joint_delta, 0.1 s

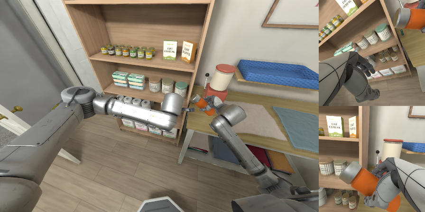R joints 4 37 -9 130 5 -69 76, 600 -356 204, 53 32 -79, 76 -58 27, 50, tips 13 18 134, 25 84 135, 7 85 135, -11 85 131. L joints 80 20 -84 117 42 -98 110, 533 -118 198, 0 1 -100, -100 3 0, 44, tips 14 -21 134, 25 -81 135, 6 -81 135, -11 -82 131. Torso joints 831. Base. Camera 138 -14 674, 72 -9 -69, -13 -99 0

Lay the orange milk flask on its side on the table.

R497550493523561492459485t501524495i499488498m500494499r500496499 L488469484468479513504501t500500501i499500500m500501500r500500500 B500500500
